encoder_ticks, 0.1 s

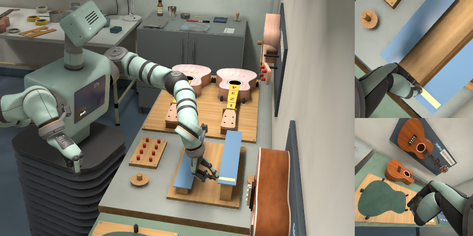R joints 108 125 -78 125 118 -87 67, 381 -434 287, 0 1 -100, 97 -25 0, 0, tips 17 37 67, 15 39 104, 5 37 62. L joints 98 14 -81 56 -133 94 51, 616 -24 80, 79 22 -57, 55 15 82, 0, tips 13 -31 105, 14 -43 105, 5 -37 62. Torso joints 236. Base. Camera 987 -1089 934, -38 79 -49, 90 44 2
3272,3465,1156,3475,3390,1052,2813,0,17,37,67,15,39,104,5,37,62,3160,2207,1126,2688,532,3123,2630,0,13,-31,105,14,-43,105,5,-37,62,236,0,0,2048

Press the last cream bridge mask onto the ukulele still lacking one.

3272,3465,1156,3475,3389,1053,2813,0,17,37,67,15,40,105,5,37,62,3160,2207,1126,2689,531,3122,2631,0,13,-33,104,15,-42,105,5,-37,62,236,0,0,2048
